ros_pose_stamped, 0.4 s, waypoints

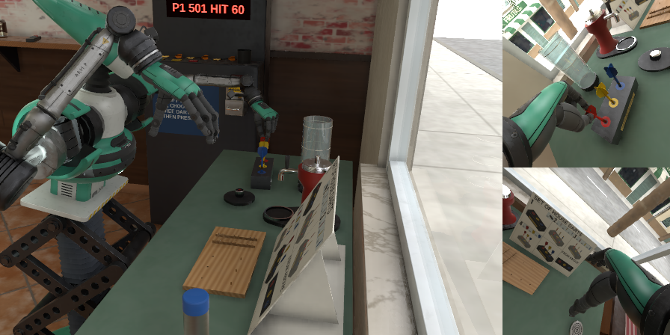R 403 -327 406, 0 0 -100, 100 0 0, 96, tips 15 -12 123, 21 106 124, 4 106 125, -13 107 122, -28 104 102. L 460 512 142, 8 -8 -99, -81 58 -11, 0, tips 15 -37 124, 16 -55 126, 7 -45 63, -10 -43 56, -22 -41 51. Base. Camera 662 -1153 669, -14 92 -36, 99 16 2
right_pose: {position: {x: 0.4026, y: -0.3266, z: 0.4063}, orientation: {x: -0.707, y: -0.707, z: -0.002, w: 0.001}}
right_gripper: {position: 0.0960}
right_thumb: {thumb_x: 0.0150, thumb_y: -0.0121, thumb_z: 0.1231}
right_index: {index_x: 0.0211, index_y: 0.1057, index_z: 0.1242}
right_middle: {middle_x: 0.0040, middle_y: 0.1063, middle_z: 0.1253}
right_ring: {ring_x: -0.0125, ring_y: 0.1067, ring_z: 0.1216}
right_little: {little_x: -0.0281, little_y: 0.1044, little_z: 0.1022}
left_pose: {position: {x: 0.4597, y: 0.5119, z: 0.1416}, orientation: {x: -0.455, y: 0.889, z: -0.053, w: 0.017}}
left_gripper: {position: 0.0000}
left_thumb: {thumb_x: 0.0147, thumb_y: -0.0365, thumb_z: 0.1239}
left_index: {index_x: 0.0163, index_y: -0.0549, index_z: 0.1256}
left_middle: {middle_x: 0.0066, middle_y: -0.0447, middle_z: 0.0627}
left_ring: {ring_x: -0.0098, ring_y: -0.0427, ring_z: 0.0558}
left_little: {little_x: -0.0218, little_y: -0.0414, little_z: 0.0510}
base: {forward: 0.0000, left: 0.0000, turn_left: 0.000}

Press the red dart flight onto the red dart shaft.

right_pose: {position: {x: 0.4028, y: -0.3266, z: 0.4060}, orientation: {x: -0.707, y: -0.707, z: -0.002, w: 0.001}}
right_thumb: {thumb_x: 0.0149, thumb_y: -0.0120, thumb_z: 0.1231}
left_pose: {position: {x: 0.4602, y: 0.5126, z: 0.1560}, orientation: {x: -0.455, y: 0.889, z: -0.053, w: 0.017}}
left_gripper: {position: 0.0141}
left_thumb: {thumb_x: 0.0155, thumb_y: -0.0257, thumb_z: 0.1239}
left_index: {index_x: 0.0153, index_y: -0.0669, index_z: 0.1246}
left_middle: {middle_x: 0.0066, middle_y: -0.0442, middle_z: 0.0674}
left_ring: {ring_x: -0.0098, ring_y: -0.0401, ring_z: 0.0604}
left_little: {little_x: -0.0208, little_y: -0.0393, little_z: 0.0551}
base: {forward: 0.0000, left: -0.0001, turn_left: 0.000}
